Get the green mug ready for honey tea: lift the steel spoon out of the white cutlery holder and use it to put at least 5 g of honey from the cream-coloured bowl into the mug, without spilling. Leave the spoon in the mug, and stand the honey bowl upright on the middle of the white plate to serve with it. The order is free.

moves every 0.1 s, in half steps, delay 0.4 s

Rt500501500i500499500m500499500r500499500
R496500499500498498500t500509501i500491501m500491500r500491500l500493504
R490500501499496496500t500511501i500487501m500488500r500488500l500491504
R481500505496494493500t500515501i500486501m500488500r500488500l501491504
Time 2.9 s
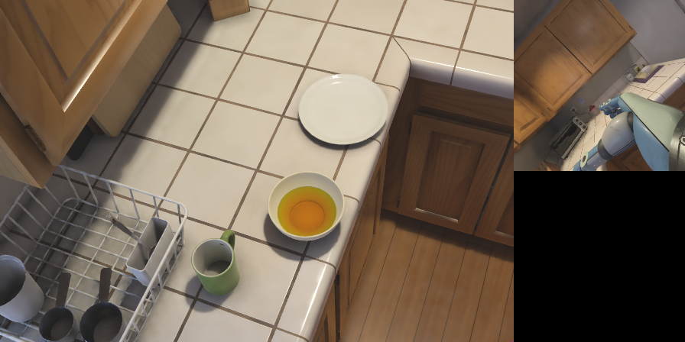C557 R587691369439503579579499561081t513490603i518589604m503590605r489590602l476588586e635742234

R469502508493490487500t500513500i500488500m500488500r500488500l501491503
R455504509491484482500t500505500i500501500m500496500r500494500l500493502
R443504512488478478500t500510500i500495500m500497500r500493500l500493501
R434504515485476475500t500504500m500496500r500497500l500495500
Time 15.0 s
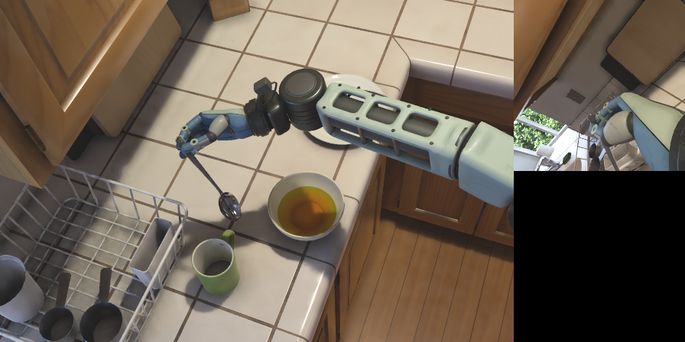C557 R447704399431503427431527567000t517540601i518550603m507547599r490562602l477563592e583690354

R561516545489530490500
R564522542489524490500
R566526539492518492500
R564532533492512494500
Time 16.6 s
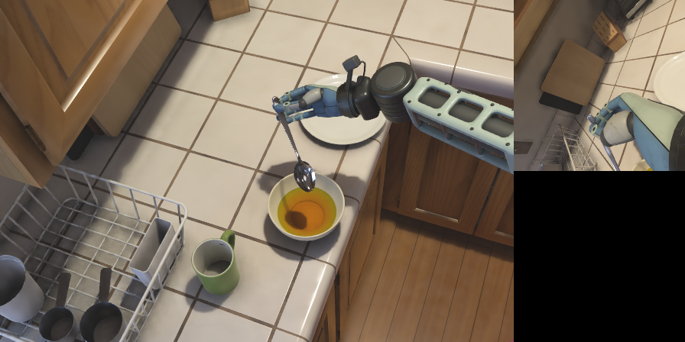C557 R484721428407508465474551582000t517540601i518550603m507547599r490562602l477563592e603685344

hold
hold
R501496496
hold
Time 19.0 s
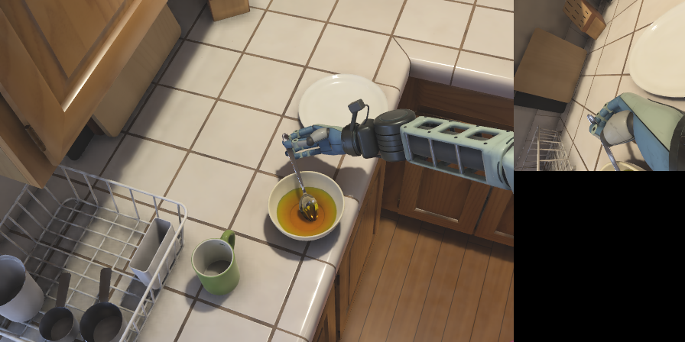C557 R486751428405502468476558577000t517540601i518550603m507547599r490562602l477563592e596687350

R501506498478498493500
R500508500473498492500
R499508502471500491500
R498506507468500489500
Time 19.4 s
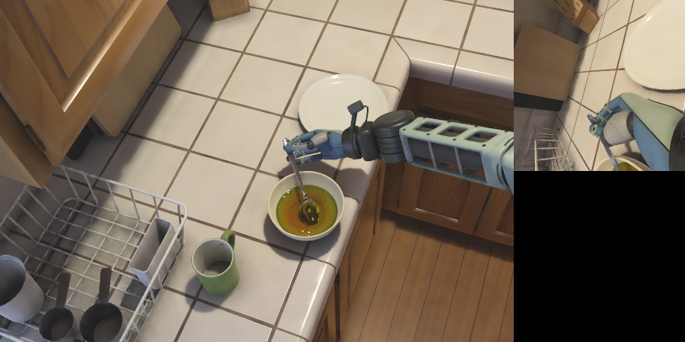C557 R487753427405502468477564573000t517540601i518550603m507547599r490562602l477563592e596687350

R499500511470500489500
R496490516478500493500
R493480520483500496500
R493472522489500497500
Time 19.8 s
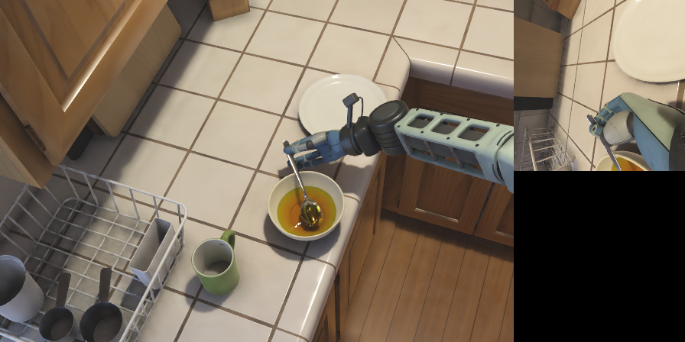C557 R486755427405501467481579558000t517540601i518550603m507547599r490562602l477563592e595687352

R495468520e486504503
R495476512
R497488505
hold
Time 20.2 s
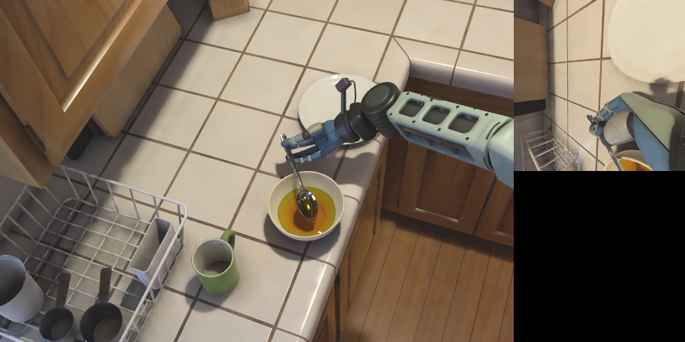C557 R485753432405501467486588544000t517540601i518550603m507548599r490562602l477563592e592689356

hold
hold
hold
hold
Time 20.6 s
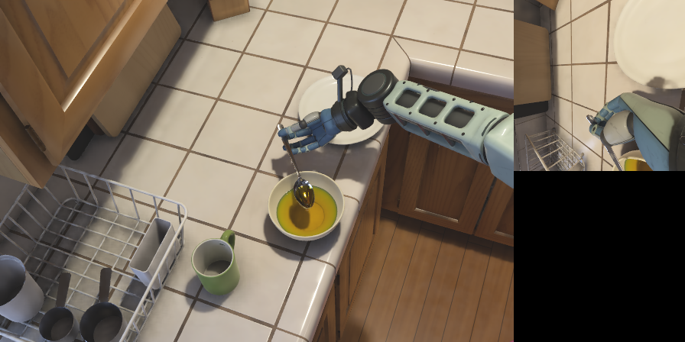C557 R484749435406501467486589544000t517540601i518550603m507548599r490562602l477563592e590689356

hold
hold
hold
hold
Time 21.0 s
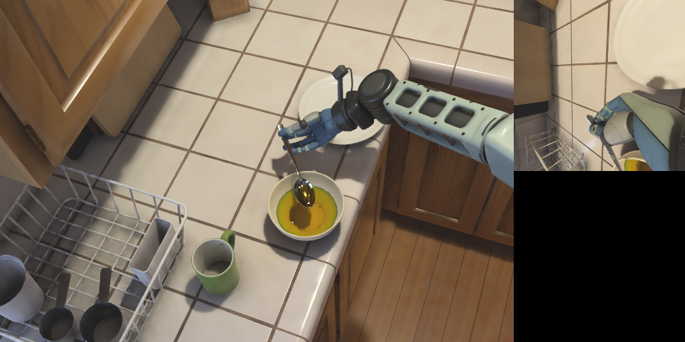C557 R484749435405501467486589544000t517540601i518550603m507548599r490562602l477563592e590689356

hold
hold
hold
hold
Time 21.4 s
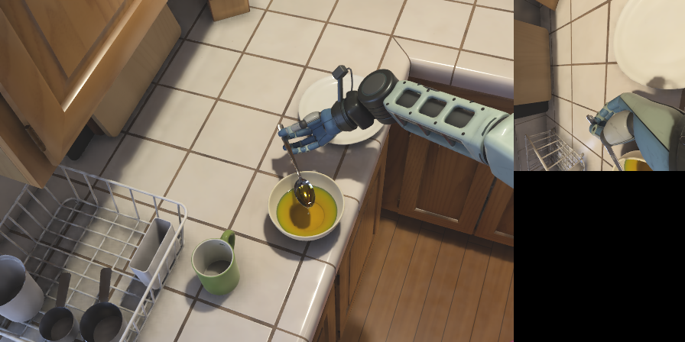C557 R484749435405501467486589544000t517540601i518550603m507548599r490562602l477563592e590689356

hold
hold
hold
hold
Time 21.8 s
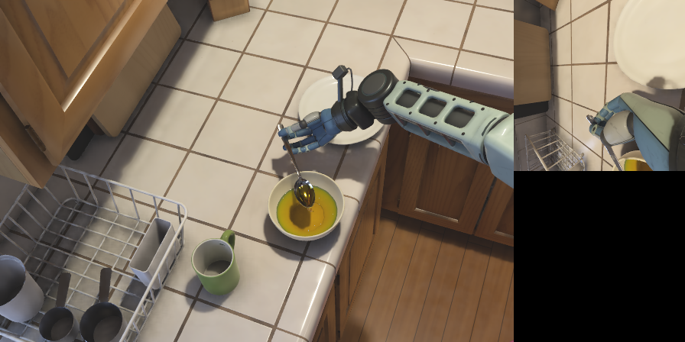C557 R484749435405501467486589544000t517540601i518550603m507548599r490562602l477563592e590689356

hold
hold
hold
hold
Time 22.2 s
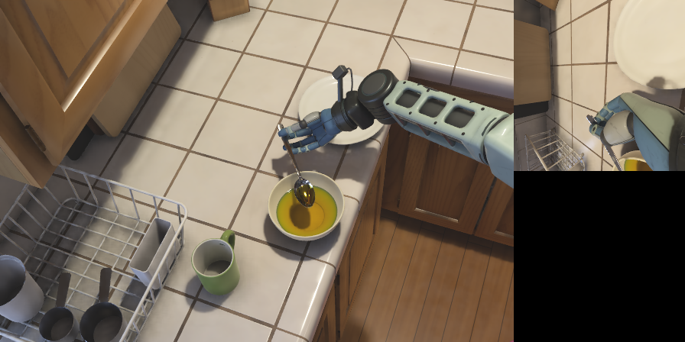C557 R484749435405501467486589544000t517540601i518550603m507548599r490562602l477563592e590689356

hold
hold
hold
hold
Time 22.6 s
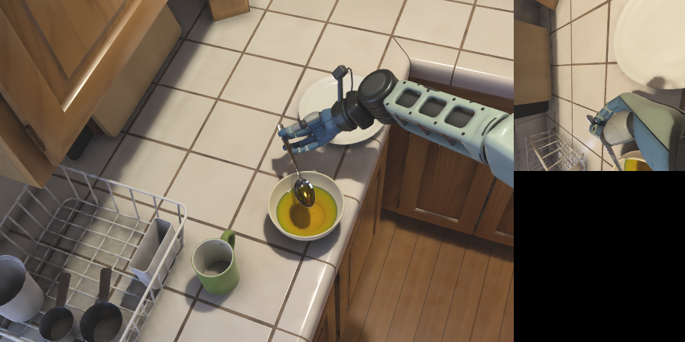C557 R484749435405501467486589544000t517540601i518550603m507548599r490562602l477563592e590689356

hold
hold
hold
hold
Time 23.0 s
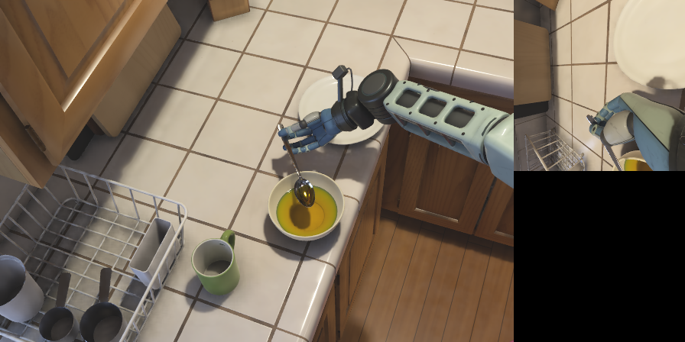C557 R484749435405501467486589544000t517540601i518550603m507548599r490562602l477563592e590689356

hold
hold
hold
hold
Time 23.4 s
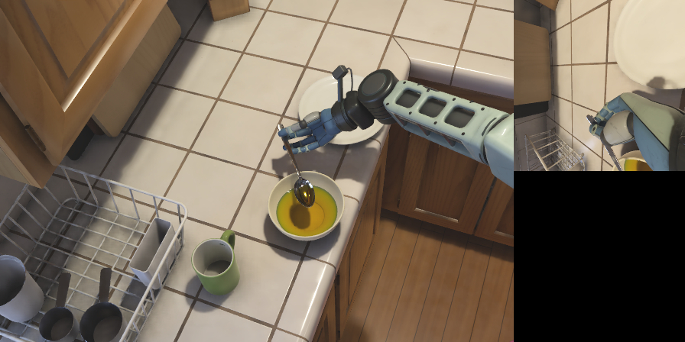C557 R484749435405501467486589544000t517540601i518550603m507548599r490562602l477563592e590689356

hold
hold
hold
hold
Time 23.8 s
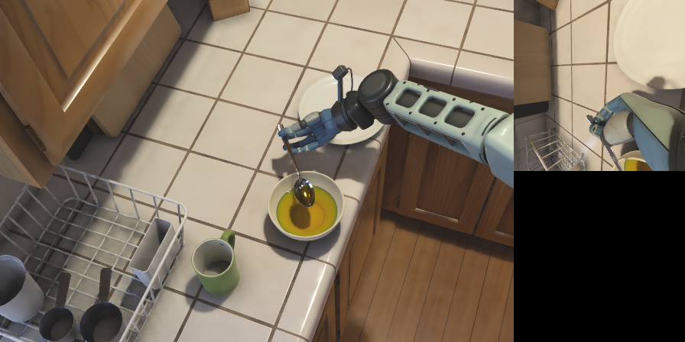C557 R484749435405501467486589544000t517540601i518550603m507548599r490562602l477563592e590689356

hold
hold
hold
hold
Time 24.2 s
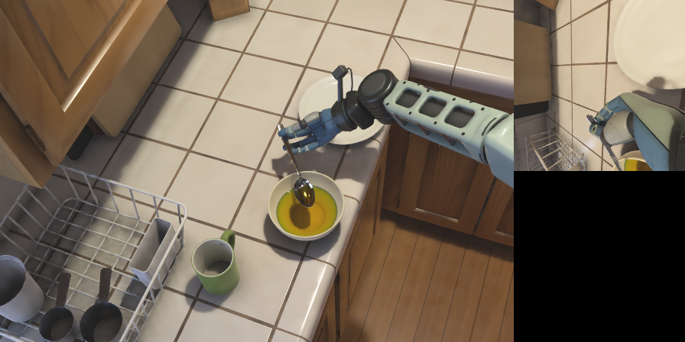C557 R484749435405501467486589544000t517540601i518550603m507548599r490562602l477563592e590689356

hold
hold
hold
hold
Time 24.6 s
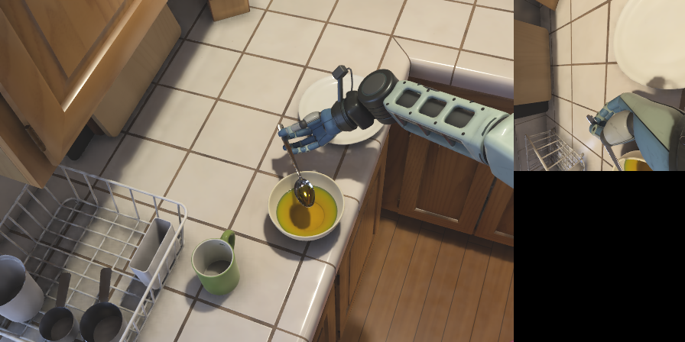C557 R484749435405501467486589544000t517540601i518550603m507548599r490562602l477563592e590689356

hold
hold
hold
hold
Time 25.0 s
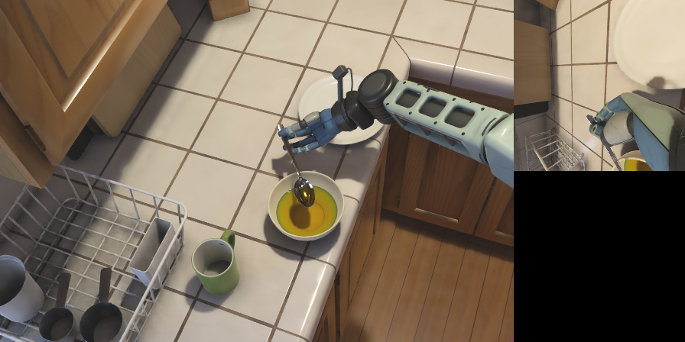C557 R484749435405501467486589544000t517540601i518550603m507548599r490562602l477563592e590689356

hold
hold
hold
hold
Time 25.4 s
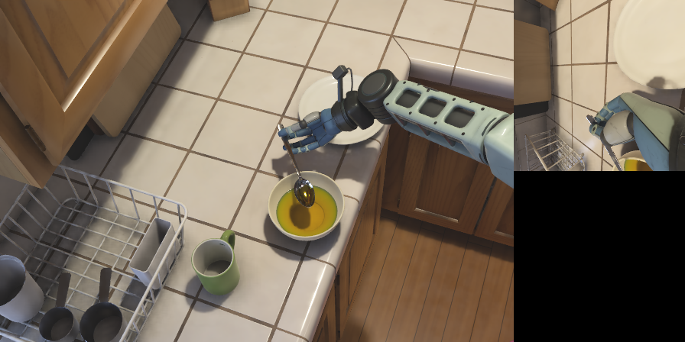C557 R484749435405501467486589544000t517540601i518550603m507548599r490562602l477563592e590689356

hold
hold
hold
hold
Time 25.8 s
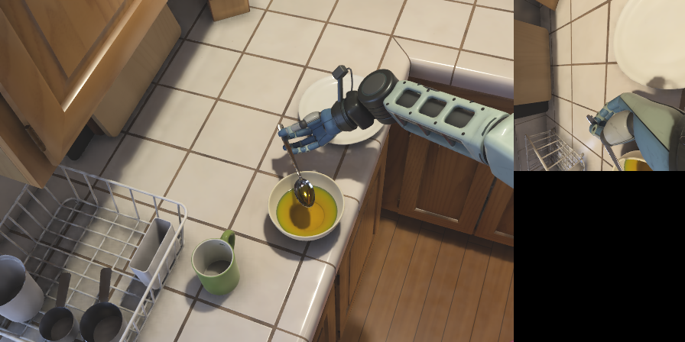C557 R484749435405501467486589544000t517540601i518550603m507548599r490562602l477563592e590689356

hold
hold
hold
hold
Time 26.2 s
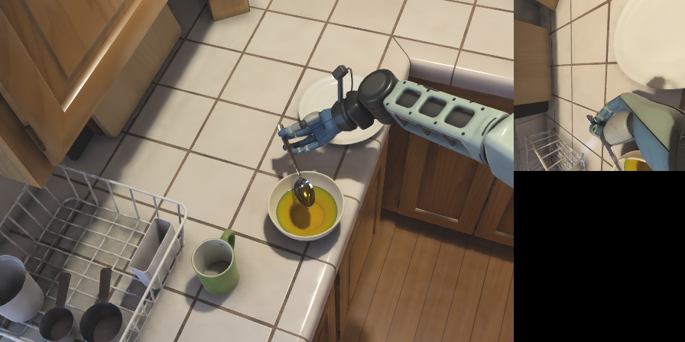C557 R484749435405501467486589544000t517540601i518550603m507548599r490562602l477563592e590689356

hold
hold
hold
hold
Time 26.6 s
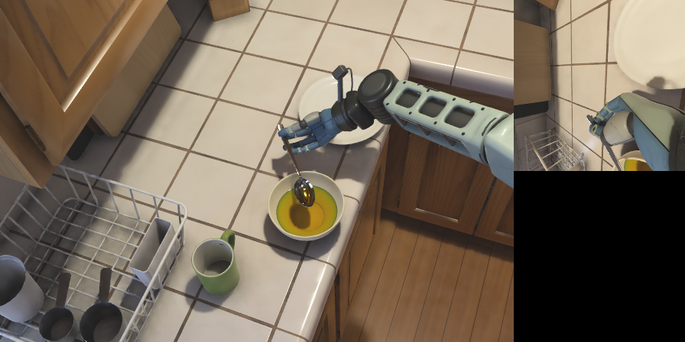C557 R484749435405501467486589544000t517540601i518550603m507548599r490562602l477563592e590689356

hold
hold
hold
hold
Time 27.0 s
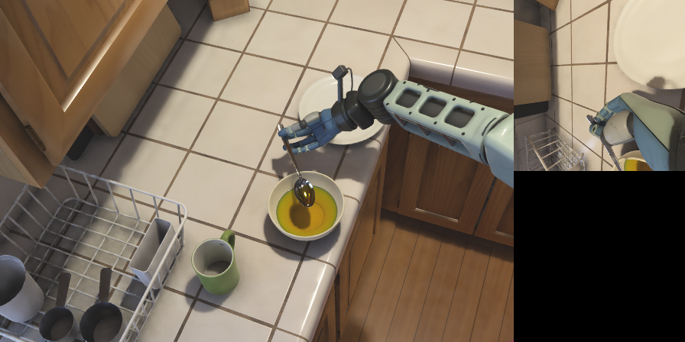C557 R484749435405501467486589544000t517540601i518550603m507548599r490562602l477563592e590689356

R500492498
R499484496498500499500
R499474494496498499500
R495466495496498499500
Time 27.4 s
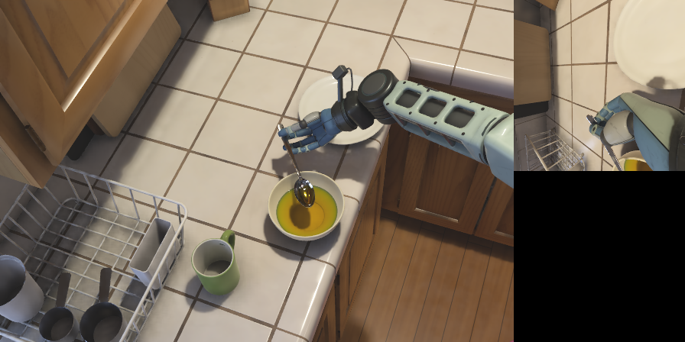C557 R484749435405501467486589544000t517540601i518550603m507548599r490562602l477563592e590689356

R487462491495498497500
R479462483
R466468473498500499500
R454478464498502499500
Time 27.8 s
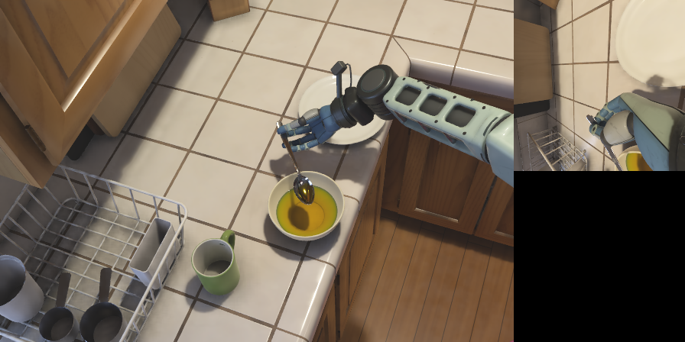C557 R484745434406501467486590542000t517540601i518550603m507548599r490562602l477563592e590689356

R444486458
R437492454500504500500
R434494453500506500500
R434494451
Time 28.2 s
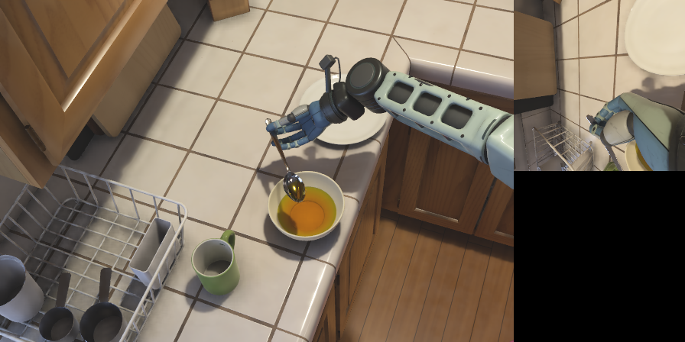C557 R478738430406502466488591539000t517540601i518550603m507548599r490562602l477563592e590689355

R434494451500504500500
R436494452500504500500
R436492452500504500500
R439494455502502501500
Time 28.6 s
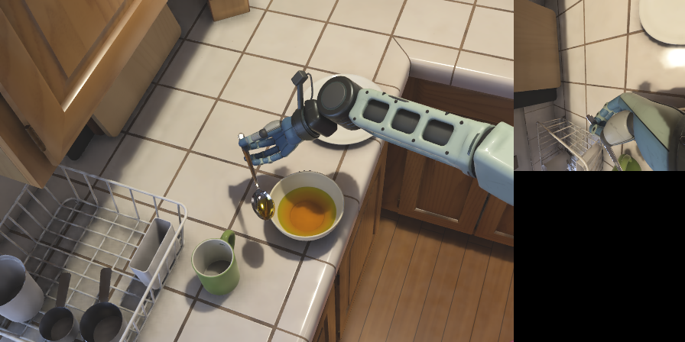C557 R464737420405502469489591540000t517540601i518550603m507548599r490562602l477563592e587689353

R449490463507500502500
R459486469511496503500
R469482477518492506500
R477480483523490509500
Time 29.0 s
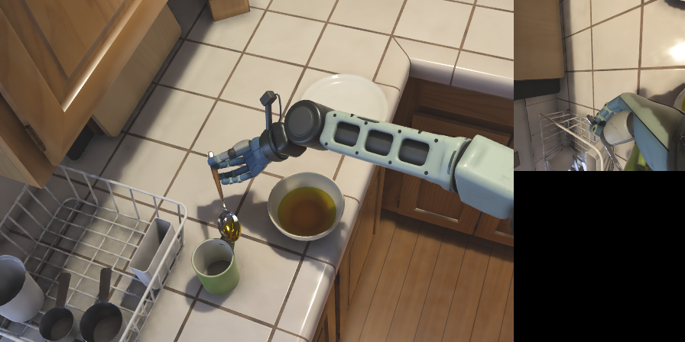C557 R449736410404502472490591540000t517540601i518550603m507548599r490562602l477563592e582690351

R484478485525488510500
R490478484527486510500
R491480482527486510500
R493480479527486510500
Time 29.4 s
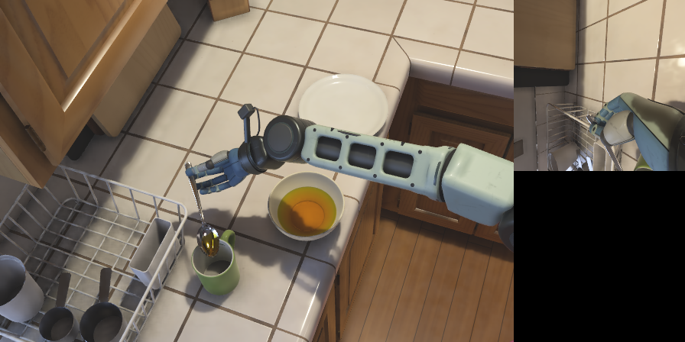C557 R441734404405502468485586550000t517540601i518550603m507548599r490562602l477563592e578691351

R495484479525488510500
R499484480524488513500
R500486477524488515500
R502488477524490513500
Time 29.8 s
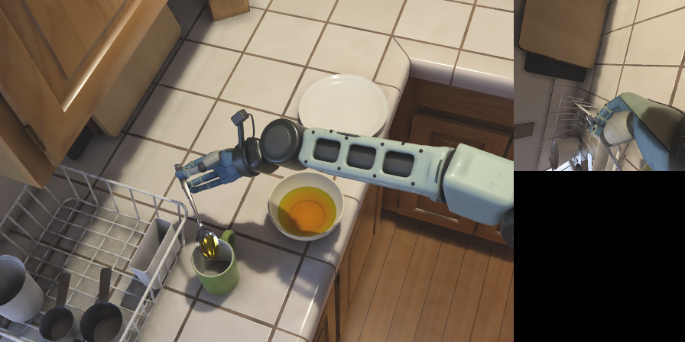C557 R438730400409503459473572564000t517540601i518550603m507548599r490562602l477563592e578691351

R502490475524490513500
R503490472524488515500
R505492472524490515500
R509494469526490514500
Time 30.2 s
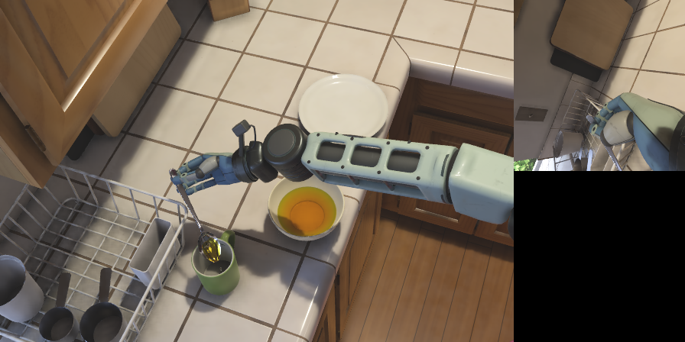C557 R437727396413503451461557573000t517540601i518550603m507548599r490562602l477563592e580691352

R513498468526492514500
R515502467529494515500
R520504464529498517500
R522506464530502519500
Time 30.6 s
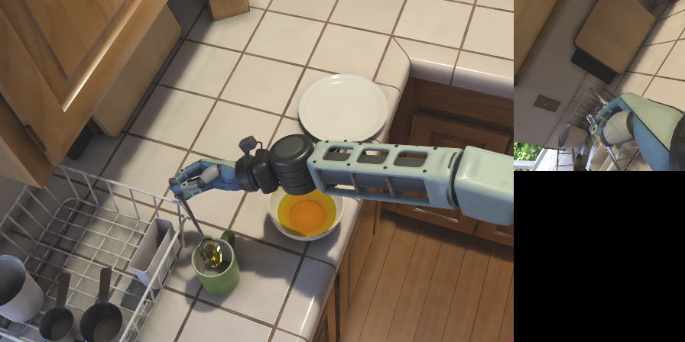C557 R438726390416503445450538578000t517540601i518550603m507548599r490562602l477563592e583690353

R525508467530502519500
R523510469527502516500
R518510475520502514500
R514510480515502511500
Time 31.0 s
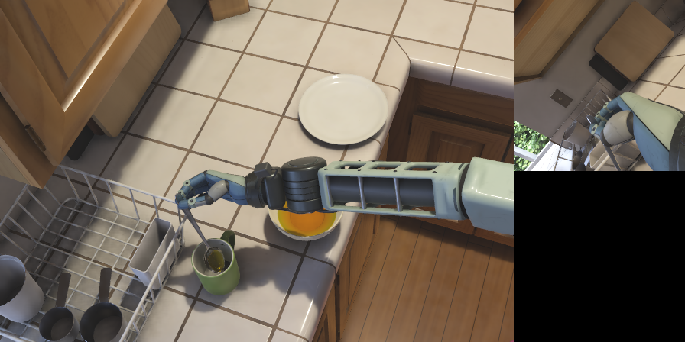C557 R442727382418505443445515582000t517540601i518550603m507547599r490562602l477563592e585689349

R509506487510502506500
R504500493505500503500
hold
hold
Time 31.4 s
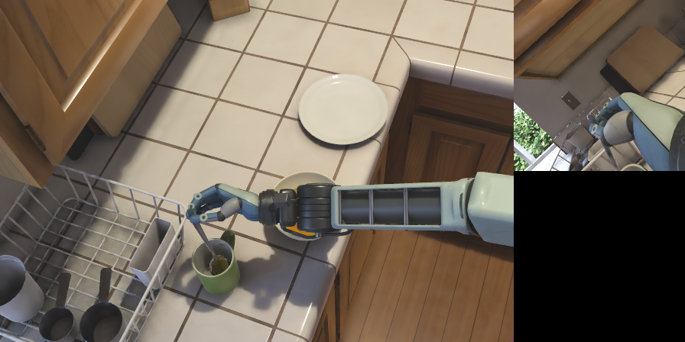C557 R446729377416505446445493584000t517540601i518550603m507547599r490562602l477563592e587688345

hold
hold
hold
R502498500
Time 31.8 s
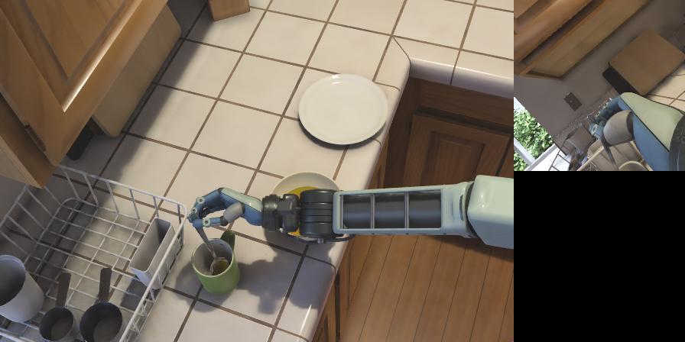C557 R447730376416505446446489583000t517540601i518550603m507547599r490562602l477563592e587688345

hold
hold
hold
hold
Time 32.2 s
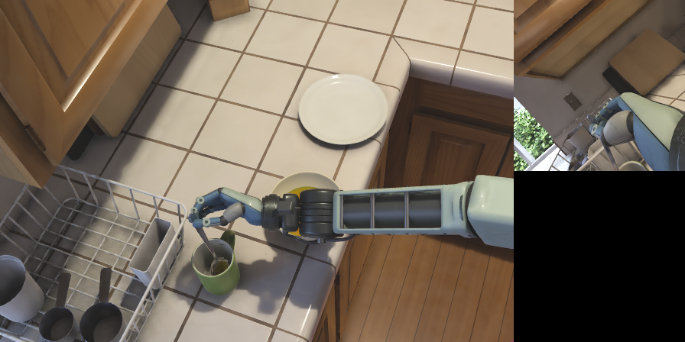C557 R447730376416505446446490583000t517540601i518550603m507547599r490562602l477563592e587688345

hold
hold
hold
hold
